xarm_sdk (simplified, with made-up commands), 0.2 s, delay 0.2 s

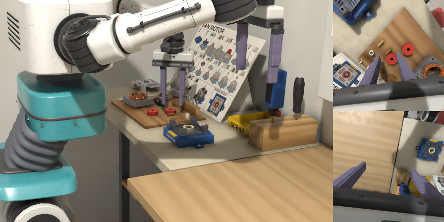R 480 -225 258, 0 0 -100, 0 100 0, 128. L 458 203 59, 0 0 -100, -82 57 -1, 45. Base. Camera -267 -1302 575, 40 86 -31, 91 -42 2
right.set_servo_cartesian([480.3, -224.9, 257.7, 180.0, 0.0, 180.0])
right.set_gripper_position(850)
left.set_servo_cartesian([457.7, 202.5, 58.9, -179.7, 0.0, -124.7])
left.set_gripper_position(301)
base.move(0.0, 0.0, 0.0)

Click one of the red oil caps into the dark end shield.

right.set_servo_cartesian([480.4, -225.1, 257.3, 180.0, 0.0, 180.0])
left.set_servo_cartesian([460.5, 219.9, 55.7, -180.0, -0.1, -120.0])
base.move(-0.1, 0.0, 0.0)
